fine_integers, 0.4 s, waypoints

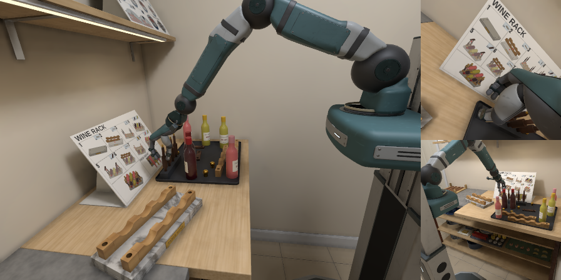R 715 -11 132, 0 0 -100, 100 -4 0, 34, tips 15 22 124, 21 72 125, 4 71 125. Base. Camera 305 652 462, 28 -90 -34, -96 -28 -4
71535,-1112,13245,-22664,-21753,-10,3436,1504,2213,12425,2099,7179,12544,439,7120,12512,0,0,0

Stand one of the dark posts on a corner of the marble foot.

71753,-1945,18086,-22680,-21749,6,3467,1518,2208,12421,2105,7237,12554,439,7220,12512,23,0,-9
